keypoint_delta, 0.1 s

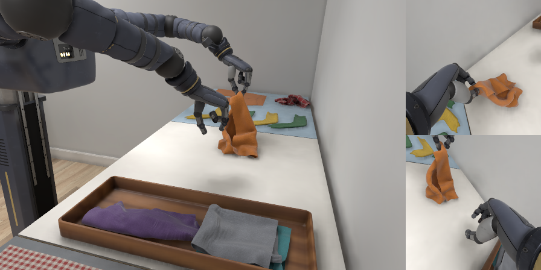R 37 260 772, 10 99 10, 95 -12 29, 20, tips 15 22 124, 16 71 125, 6 43 75, -10 40 66, -21 39 60. L 137 212 1021, 6 99 -11, -92 10 37, 0, tips 17 -39 123, 17 -54 124, 6 -45 62, -10 -43 56, -22 -42 51. Base. Camera 401, 1 34 94, 100 -4 0

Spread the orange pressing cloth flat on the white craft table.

R503508506501498501492500500t500503500i500498500m501500500r500500500l501500500 L506519515491500499500500496t501487495i502512495m500501501r500501500l500500500 B500500500
